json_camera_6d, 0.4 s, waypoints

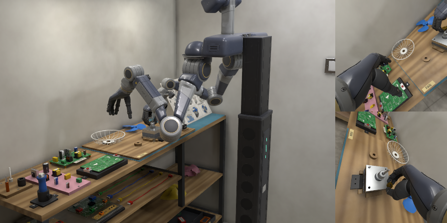R -89 65 2068, 2 97 25, -91 12 -40, 13, tips 15 34 123, 23 61 125, 6 63 125, -10 40 65, -21 40 58. L -212 12 1747, 2 97 24, 71 16 -68, 96, tips 15 9 124, 21 -102 125, 4 -102 125, -12 -103 122, -27 -100 105. Base. Camera 1476, -2 -97 -24
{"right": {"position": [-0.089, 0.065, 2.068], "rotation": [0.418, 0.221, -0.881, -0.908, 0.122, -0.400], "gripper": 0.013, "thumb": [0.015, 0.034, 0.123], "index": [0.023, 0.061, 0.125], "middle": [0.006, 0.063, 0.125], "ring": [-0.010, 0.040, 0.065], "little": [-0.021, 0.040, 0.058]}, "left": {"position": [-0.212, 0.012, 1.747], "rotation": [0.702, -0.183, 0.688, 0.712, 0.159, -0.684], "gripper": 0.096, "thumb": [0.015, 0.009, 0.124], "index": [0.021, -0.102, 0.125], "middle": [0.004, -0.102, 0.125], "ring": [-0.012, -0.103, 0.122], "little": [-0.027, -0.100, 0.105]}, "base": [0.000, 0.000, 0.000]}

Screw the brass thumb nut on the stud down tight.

{"right": {"position": [-0.090, 0.064, 2.069], "rotation": [-0.443, 0.230, -0.866, -0.896, -0.091, 0.434], "gripper": 0.000, "thumb": [0.017, 0.051, 0.117], "index": [0.022, 0.052, 0.122], "middle": [0.006, 0.052, 0.120], "ring": [-0.010, 0.041, 0.060], "little": [-0.021, 0.039, 0.054]}, "left": {"position": [-0.213, 0.013, 1.746], "rotation": [0.700, -0.183, 0.690, 0.714, 0.158, -0.682], "gripper": 0.095, "thumb": [0.015, 0.008, 0.124], "index": [0.021, -0.103, 0.125], "middle": [0.004, -0.102, 0.125], "ring": [-0.012, -0.103, 0.122], "little": [-0.028, -0.102, 0.104]}, "base": [0.000, 0.000, 0.000]}
